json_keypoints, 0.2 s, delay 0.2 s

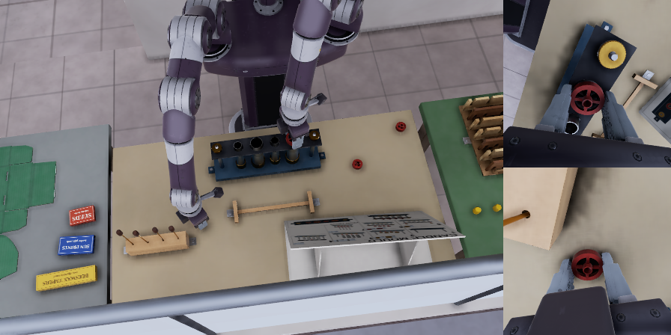R 505 -297 817, -1 0 -100, -86 -50 1, 42. L 339 21 962, 1 0 -100, 96 28 1, 43. Base. Camera 951 -106 2162, -40 0 -91, 11 99 -5
{"right": {"points": [506.4, -297.0, 936.8, 531.7, -281.2, 816.5, 478.2, -312.5, 817.1]}, "left": {"points": [338.5, 20.3, 1081.6, 369.7, 29.3, 961.8, 309.0, 11.7, 961.4]}, "base": [0.0, 0.0, 0.000]}

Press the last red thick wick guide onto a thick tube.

{"right": {"points": [507.2, -297.5, 935.0, 528.1, -284.2, 814.8, 483.2, -310.4, 815.3]}, "left": {"points": [338.1, 20.4, 1072.7, 363.6, 28.2, 952.7, 312.5, 13.3, 952.7]}}
